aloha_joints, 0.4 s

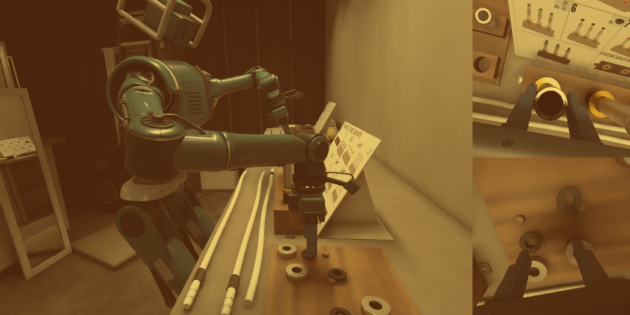R joints 58 60 -72 100 -107 82 38, 443 -314 64, 1 1 -100, 1 -100 -1, 54. L joints 103 44 -102 127 -104 80 85, 414 139 216, 33 0 -94, 0 -100 0, 38. Torso joints 415. Base. Camera 394 -874 388, -18 96 -23, 98 16 -7
[1.789, 0.767, -1.774, 2.210, -1.813, 1.395, 1.477, 0.34, 1.006, 1.044, -1.252, 1.745, -1.867, 1.434, 0.665, 0.49, 0.415, 0.000, 0.000, 0.000]

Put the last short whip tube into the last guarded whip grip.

[1.782, 0.766, -1.781, 2.205, -1.813, 1.393, 1.473, 0.47, 1.007, 1.042, -1.252, 1.743, -1.867, 1.436, 0.664, 0.49, 0.415, 0.000, 0.000, 0.000]
